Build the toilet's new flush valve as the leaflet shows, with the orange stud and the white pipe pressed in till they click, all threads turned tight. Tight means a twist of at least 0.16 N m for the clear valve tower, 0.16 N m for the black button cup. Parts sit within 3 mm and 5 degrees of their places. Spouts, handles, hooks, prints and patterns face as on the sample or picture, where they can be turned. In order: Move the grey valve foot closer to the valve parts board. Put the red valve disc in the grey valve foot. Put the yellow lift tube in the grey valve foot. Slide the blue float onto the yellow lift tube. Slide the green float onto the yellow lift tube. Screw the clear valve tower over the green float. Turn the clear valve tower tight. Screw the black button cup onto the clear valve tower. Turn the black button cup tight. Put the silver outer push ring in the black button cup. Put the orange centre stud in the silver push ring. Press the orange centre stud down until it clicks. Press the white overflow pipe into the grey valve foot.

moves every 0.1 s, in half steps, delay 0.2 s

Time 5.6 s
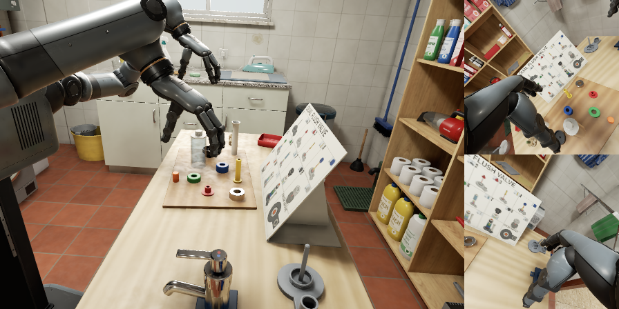C524 R483558392500600500596500473096t517487622i529606624m506607625r482607621e409527326 L474545496499600500404499527096t517513622i529394623m506393625r482393621e398561539

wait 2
Rr501490501
Rr504458495
Rr505437468
Rr504449448
Rr501477454
hold
Rr500500492
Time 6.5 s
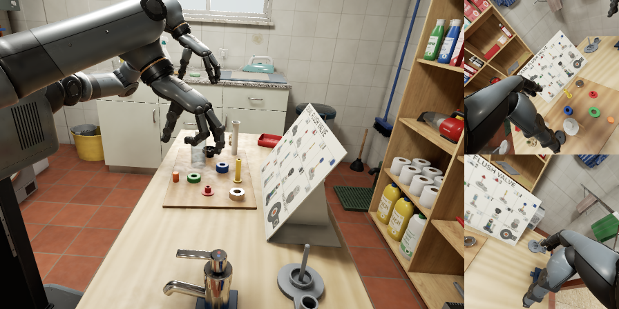C524 R483558392500600500596500473096t517487622i529606624m506607625r487544591e409527326 L474545496499600500404499527096t517513622i529394623m506393625r482393621e398561539

hold
hold
Lr501511502
Lr504542495
Lr505563468
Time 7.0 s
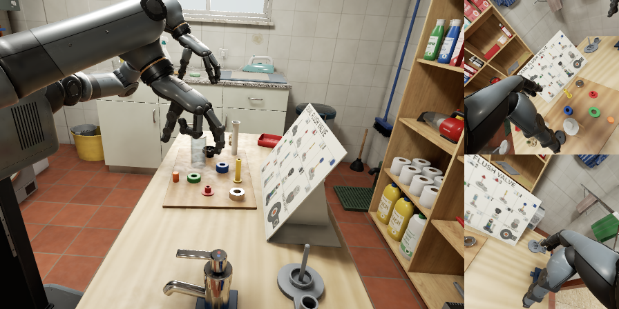C524 R483558392500600500596500473096t517487622i529606624m506607625r487540567e409527326 L474545496499600500404499527096t517513622i529394623m506393625r482393621e398561539

Lr504552450
Lr501524456
hold
Lr500501493
Lr500499495
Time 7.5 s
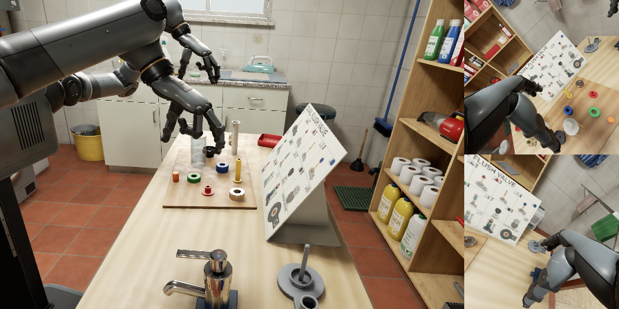C524 R483558392500600500596500473096t517487622i529606624m506607625r487540567e409527326 L474545496499600500404499527096t517513622i529394623m506393625r487461573e398561539

R500496500 L500496500
R500484500e500484500 L500484500e500484500
R500468500e500468500 L500468500e500468500
R498454499e500458500 L498456499e500458500
R498448499e499454502 L498448499e503450500
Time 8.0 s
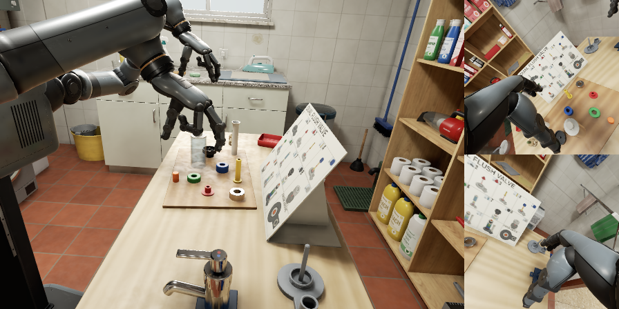C524 R483556392500600500596500473096t517487622i529606624m506607625r487540567e409525326 L474543496499600500404499527096t517513622i529394623m506393625r487460567e398559539

R500452500e499456502 L498452499e503454500
R500462500e500462500 L500460500e500460500
R500464500e501464498 L500464500e500464500
R500460500e500460500 L500458500e500460500
R500462500e500460500 L500460500e500462500
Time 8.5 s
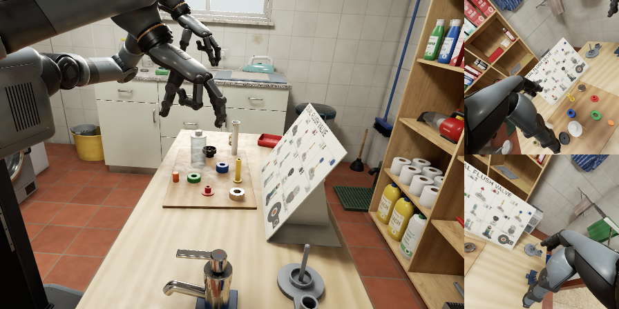C524 R483543392500600500596500473096t517487622i529606624m506607625r487540567e409513326 L474530496499600500404499527096t517513622i529394623m506393625r487460567e399547539

R498460499e500460500 L500460500e500460500
R500464500e500462500 L498464499e497462500
R500474500e501466498 L498474499e496472499
R500488500 L500488500e494488501
Le497498500
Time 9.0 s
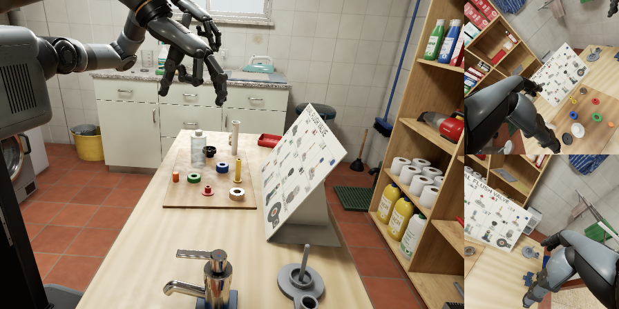C524 R483533392500600500596500473096t517487622i529606624m506607625r487540567e409503326 L474520496499600500404499527096t517513622i529394623m506393625r487460567e398536539

hold
hold
hold
B501500501
B509500511
